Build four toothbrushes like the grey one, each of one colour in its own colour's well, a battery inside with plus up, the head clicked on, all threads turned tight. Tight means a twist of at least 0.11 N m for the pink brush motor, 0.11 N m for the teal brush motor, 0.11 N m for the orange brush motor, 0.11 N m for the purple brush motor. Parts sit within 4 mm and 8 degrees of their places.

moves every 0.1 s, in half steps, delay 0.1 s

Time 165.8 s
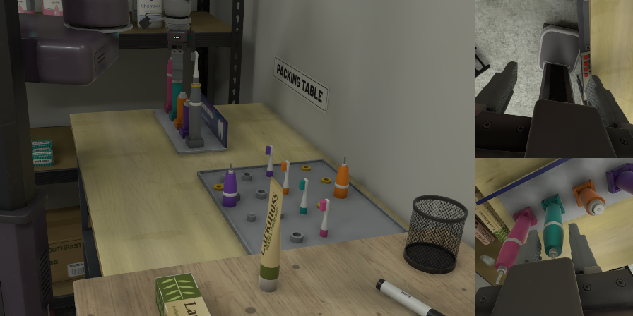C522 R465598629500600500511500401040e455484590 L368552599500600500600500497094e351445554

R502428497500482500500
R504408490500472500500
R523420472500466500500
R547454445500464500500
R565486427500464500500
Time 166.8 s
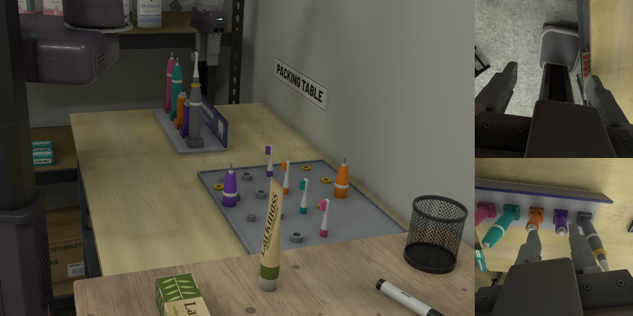C522 R489582605499600501560501420040e465468571 L368552599500600500600500497094e351445554

R576516411499468497500
R576516413498468496500
R575518412497468498500
R575518412498468499500
R575518412499468497500
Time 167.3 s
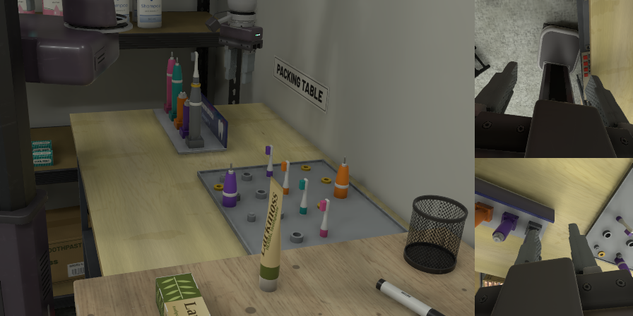C522 R509587582499600500581501441040e479470561 L368552599500600500600500497094e351445554

R575516412499466497500
R575516412497466498500
R576516411497468498500
R575516412499468497500
R573516414499468497500
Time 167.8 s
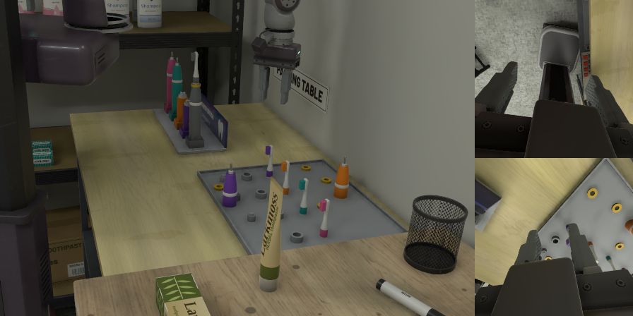C522 R529591560499600500595501468040e492476548 L368552599500600500600500497094e351445554

R575518412499468497500
R575518412499468497500
R575518412497468498500
R575516412497468498500
R572518416499468497500
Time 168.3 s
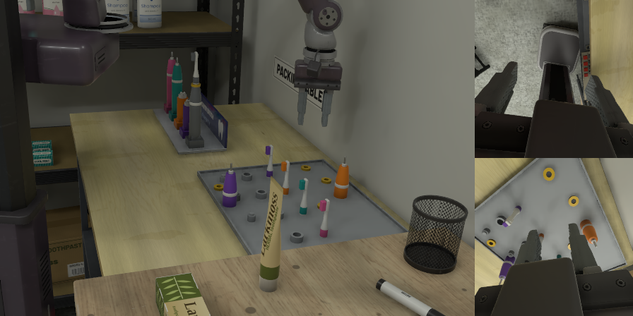C522 R549596537499600500600501498040e503485534 L368552599500600500600500497094e351445554

R571520417499470497500
R556524434499474497500
R532526461499482497500
R512520481499490497500
R502510494498494499500
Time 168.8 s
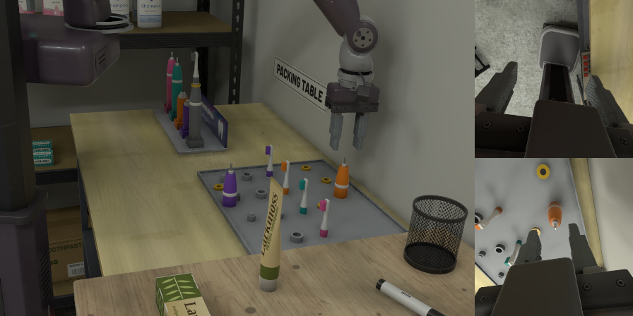C522 R564602522499600501598500520040e511499524 L368552599500600500600500497094e351445554

R498502499498498499500
hold
hold
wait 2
R498498503
hold
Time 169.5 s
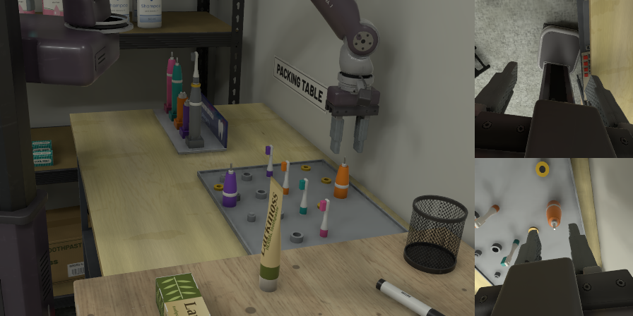C522 R564603521500600500598500521040e512500523 L368552599500600500600500497094e351445554

hold
hold
R498518499
R498540499
R498560499
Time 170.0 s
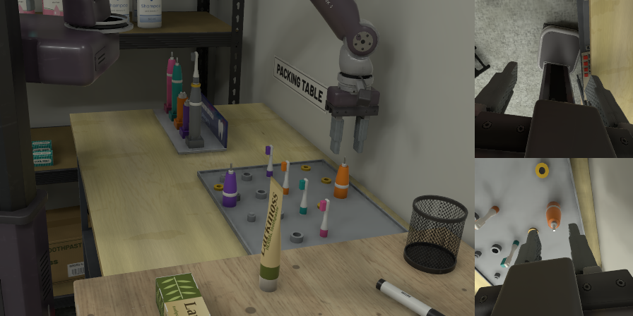C522 R564604522500600500598500521040e512502524 L368552599500600500600500497094e351445554

R498566499
R496554500
R496532500
R497512501
hold
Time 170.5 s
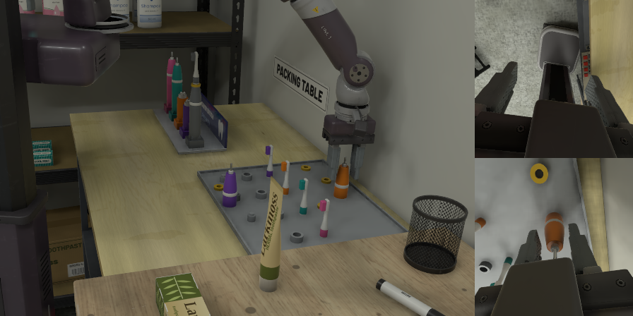C522 R564618522500600500598500521040e514513523 L368552599500600500600500497094e351445554

hold
R498498499500500500460
hold
hold
hold
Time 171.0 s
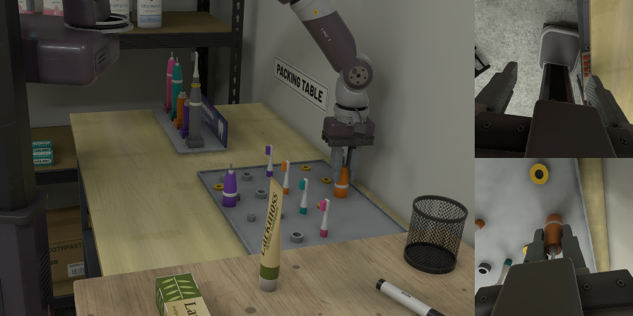C522 R564619522500600500598500521023e514514523 L368552599500600500600500497094e351445554

R497494501
R497480501500494500500
R492464505500486500500
R475454520500476500500
R458448540500468500500
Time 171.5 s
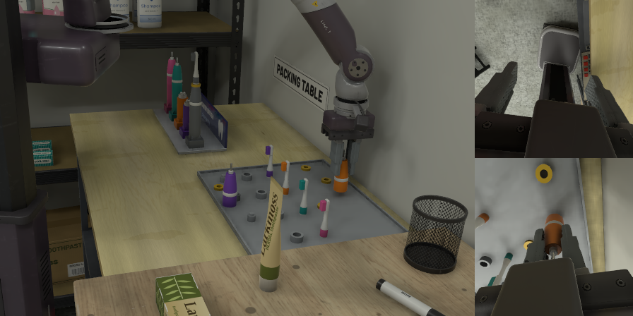C522 R563615522500600500596500528022e513510524 L368552599500600500600500497094e351445554

R439450559500466500500
R429456571500468500500
R423464577499468502500
R420470577501468503500
R419472579502466501500
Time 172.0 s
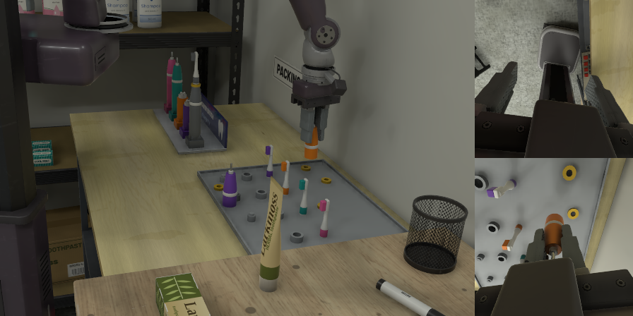C522 R546603540501600499583500556022e506492534 L368552599500600500600500497094e351445554

R417472578502464501500
R417472578501464503500
R419472579501464503500
R419472579502464501500
R419472579502464501500
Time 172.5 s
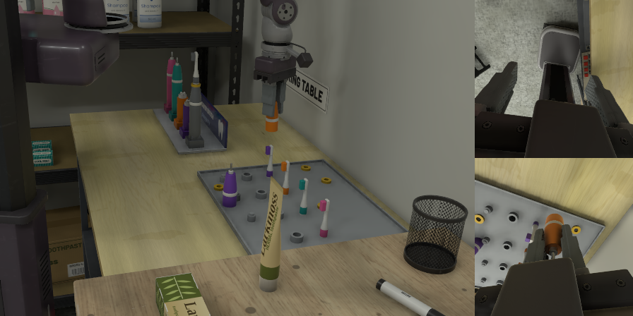C522 R527597558500600499563500577022e494480547 L368552599500600500600500497094e351445554

R417472578501464503500
R417472578501464503500
R417472578502464501500
R419472579502464501500
R419472579502464501500
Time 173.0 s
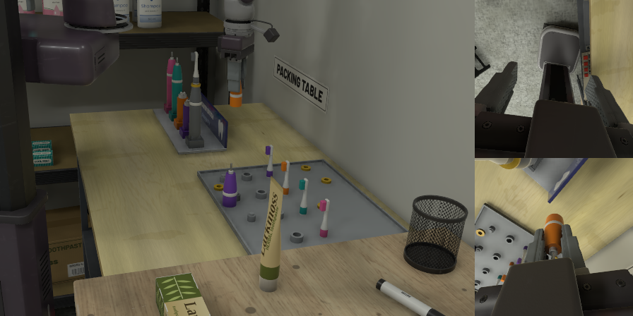C522 R504589581501600499531500595022e480471559 L368552599500600500600500497094e352445554

R417472578501464503500
R417472578501466503500
R419474579502466501500
R420484575502466501500
R423496572501464503500
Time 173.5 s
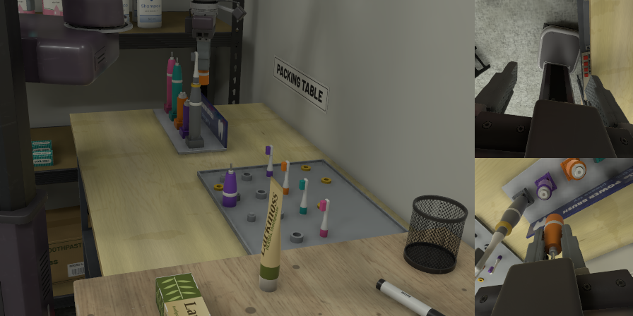C522 R483583602501600499499501600022e465467569 L368552599500600500600500497094e352445554

R439514559501462503500
R455532540502464501500
R474538522502472501500
R489536507502482501500
R497522501
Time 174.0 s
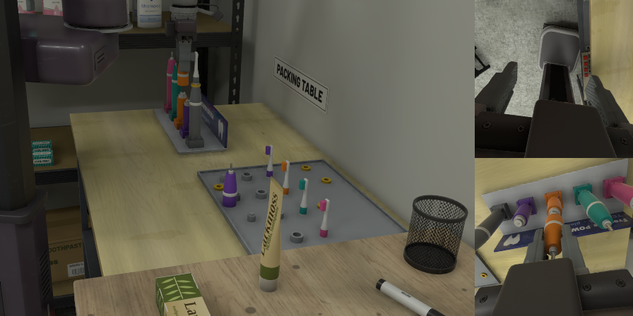C522 R471589613500600499470501595022e458473579 L368552599500600500600500497094e351445554

hold
hold
hold
R499500497
R502502497
R502508497
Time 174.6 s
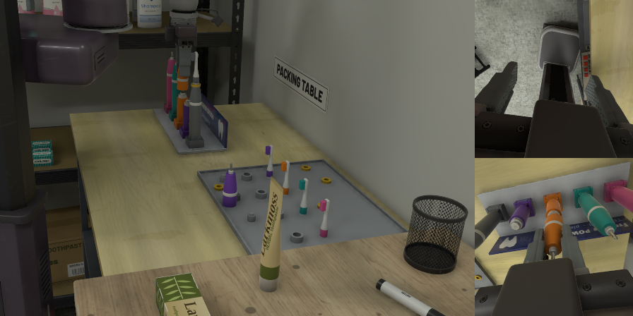C522 R471592613500600500468500595022e458475580 L368552599500600500600500497094e351445554

R499512497
R498516496
R497514498
R498508499
hold
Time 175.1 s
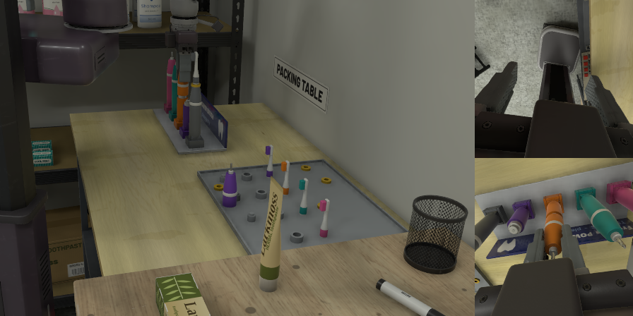C522 R471595613500600499468500595022e459477582 L368552599500600500600500497094e351445554

hold
hold
hold
R498500499
R498500499503506499500
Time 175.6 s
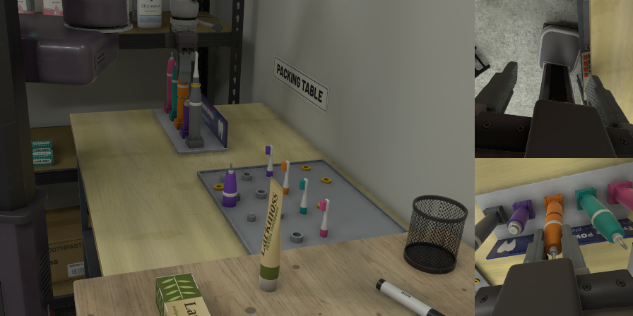C522 R471596613500600499468501595023e459478582 L368552599500600500600500497094e351445554

R498500499503544499500
R498500499502584501500
R500500500502602501500
R500500500502608501500
R500500500502608501500
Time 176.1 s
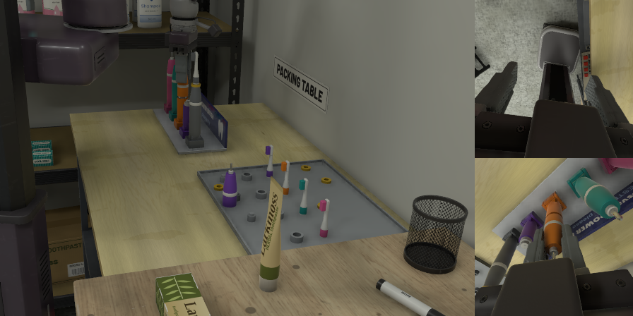C522 R471596613500600499528501596023e459478582 L368552599500600500600500497094e352445554

R500500500501606498500
R500500500501606498500
R500500500501608498500
R501500498501608498500
R501500498501608498500
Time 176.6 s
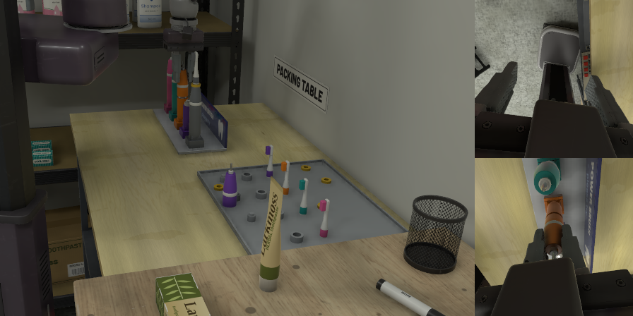C522 R471596613499600499596501529023e459478582 L368552599500600500600500497094e352445554

R501500498501608498500
R501500498501608498500
R501500498500608500500
R502500497500608500500
R502500497498608499500
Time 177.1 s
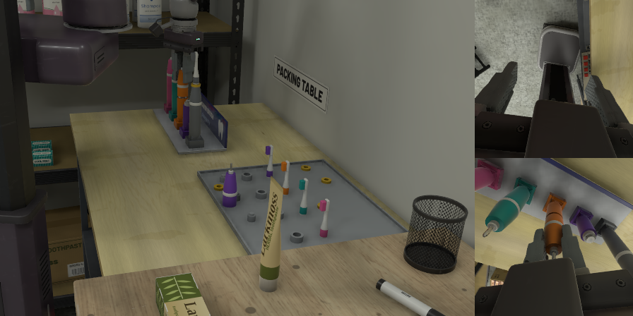C522 R471596613499600500576501435023e459478582 L368552599500600500600500497094e351445554

R499500497498606499500e495506497 Le500498500
R499500497498606499500
R499500497500608500500
R499500497500608500500
R498500496499608502500
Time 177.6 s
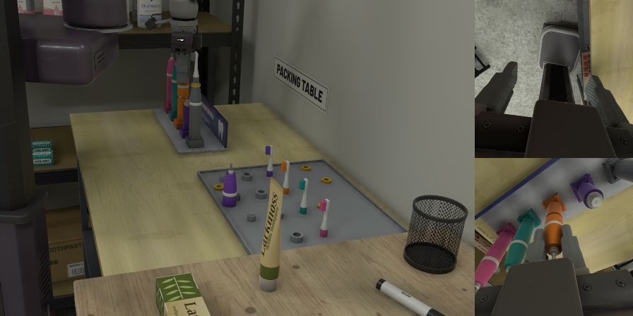C522 R471596613500600501487501401023e459478582 L368552599500600500600500497094e352444554

R498500496499608502500
R498500496499608502500
R498500496499606502500
R498500496499606502500
R498500496499608502500
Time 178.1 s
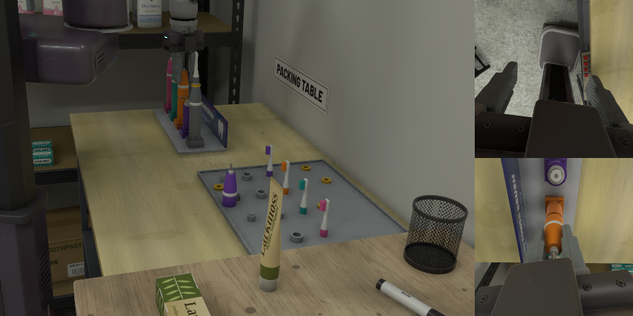C522 R471596613501600500410501457023e459478582 L368552599500600500600500497094e352444554

R497500498501600503500
R497500498501562503500
R497500498499524502500
hold
hold
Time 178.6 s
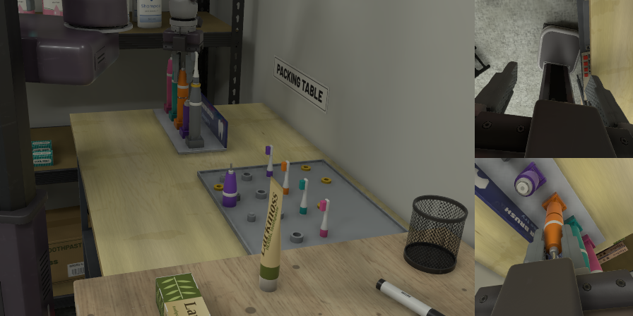C522 R471596613501600500401501515023e459478582 L368552599500600500600500497094e352444554

R497500498501498503515
hold
hold
R500498500500500500500
R500498500500492500500
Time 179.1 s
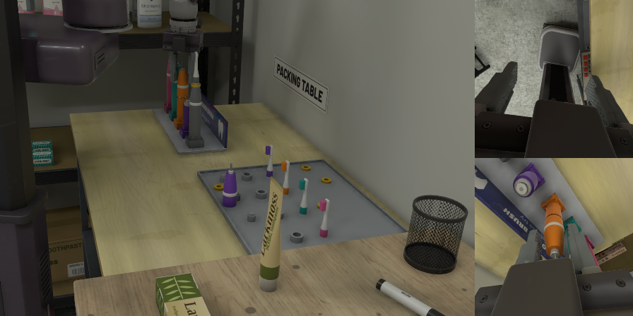C522 R471596613500600500401500514038e459478582 L368552599500600500600500497094e352444554

R498498499500454500500
R499498497500412500500
R499498497501392498500
R498498499501388498500
R498498499500388500500
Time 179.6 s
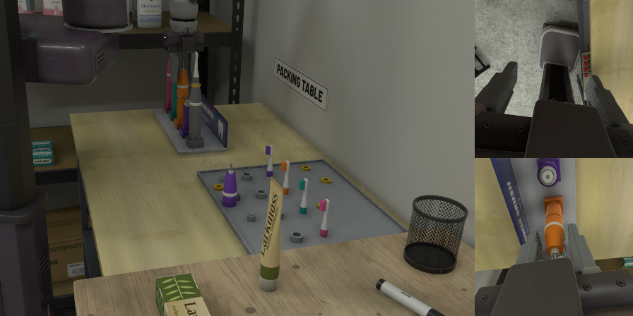C522 R471596613500600500408500461038e459479582 L368552599500600500600500497094e352444554

R499498497500388500500
R499498497500388500500
R498498499500386500500
R498498499501388498500
R499498497501388498500
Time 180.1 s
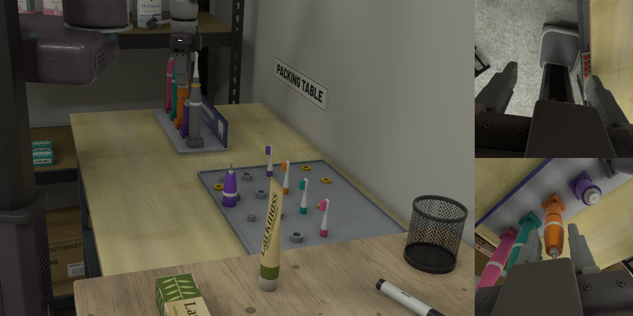C522 R471596613500600500498500400038e459479582 L368552599500600500600500497094e352444554

R498498496500388500500
R499498497500388500500
R498498499500388500500
R498498499501388498500
R498498499501388498500
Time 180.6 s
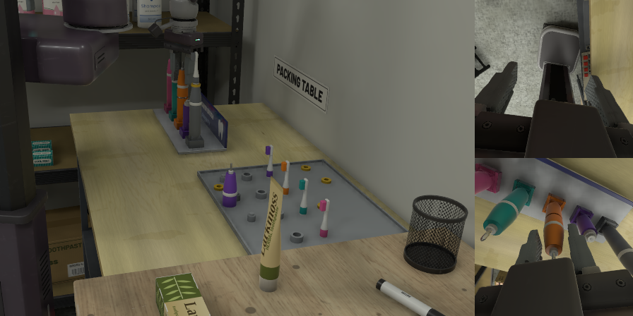C522 R471596613500600500585500447038e459478582 L368552599500600500600500497094e352444554

R499498497499388497500
R499498497498388499500
R499498497500388500500
R498498499500388500500
R498498499501388498500
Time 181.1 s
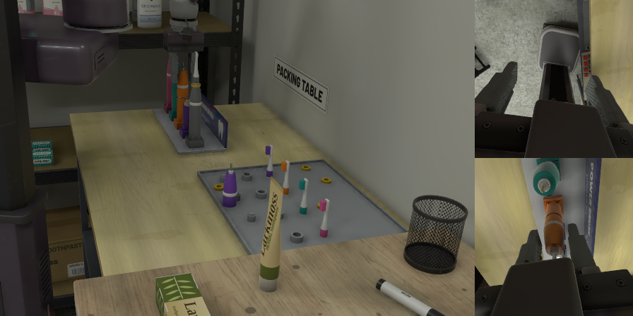C522 R471596613500600500592500538038e459479582 L368552599500600500600500497094e352444554

R498498499501388498500
R499498497501388498500
R499498497500388500500
R499498497500388500500
R498498499501388498500
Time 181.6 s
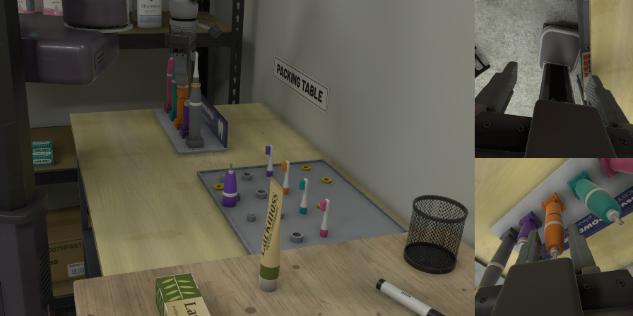C522 R471596613500600500503500600038e459479582 L368552599500600500600500497094e352444554

R498498499501388498500
R499498497500388500500
R499498497500396500500
R498498499501434498500
hold
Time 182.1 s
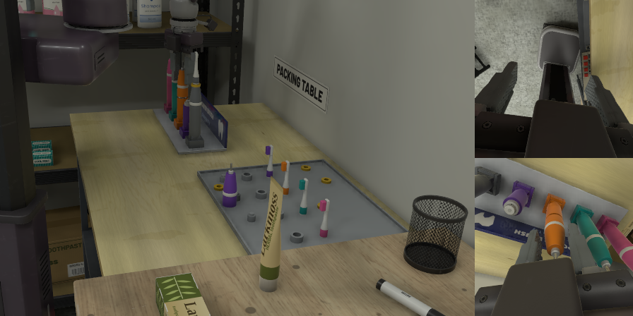C522 R471596613500600499423500564038e459479582 L368552599500600500600500497094e352444554

hold
R499498497500500500462
hold
hold
hold
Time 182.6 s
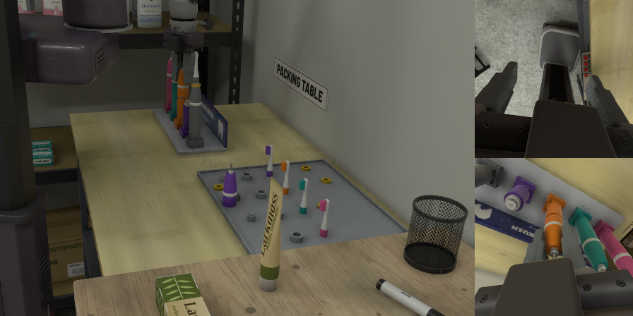C522 R471596613500600500416500554023e459478582 L368552599500600500600500497094e352444554

R497498498500508500500
R497498498500548500500
R498498499502588501500
R498498499501608503500
R498498499501612503500
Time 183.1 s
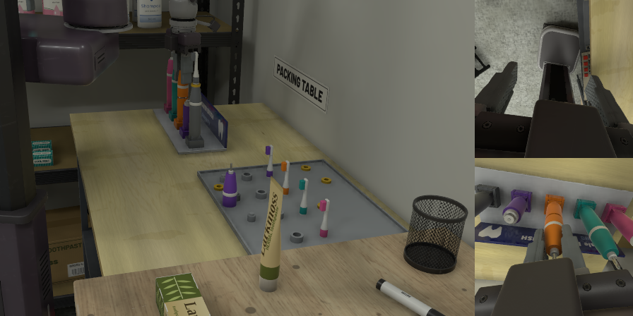C522 R471596613501600500439501579023e459478582 L368552599500600500600500497094e352444554

R498498499502612501500
R498498499502612501500
R498498499500612500500
R498498499500612500500
R498498499502612501500
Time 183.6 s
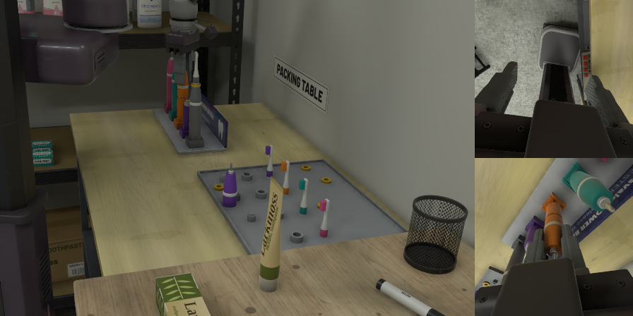C522 R471596613500600499547500588023e459479582 L368552599500600500600500497094e352444554

R498498499502612501500
R498498499500612500500
R498498499500612500500
R499498497502612501500
R499498497502612501500
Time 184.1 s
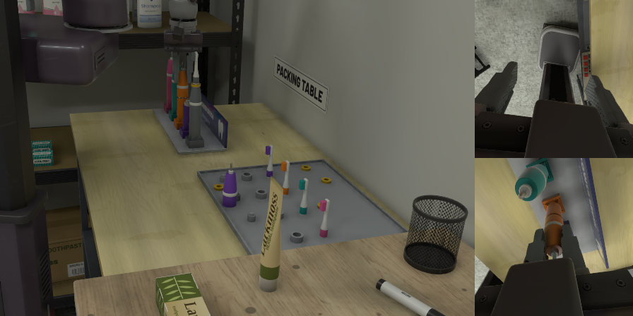C522 R471597613500600499599500515023e459479582 L368552599500600500600500497094e352444554

R499498497500612500500
R498498499500612500500
R498498499500612500500
R499498497500612500500
R499498497500612500500
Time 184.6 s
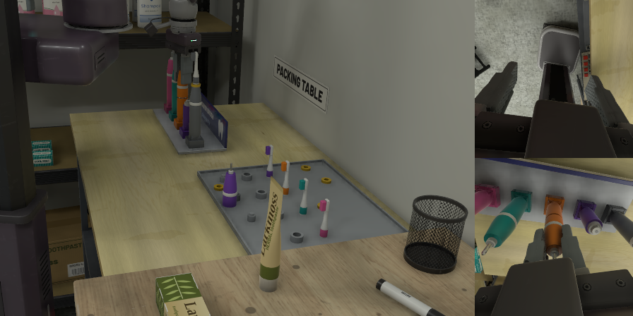C522 R471597613500600500554500416023e459478582 L368552599500600500600500497094e352444554

R499498497500612500500
R499498497500612500500
R499498497500612500500
R499498497500612500500
R499498497500614500500
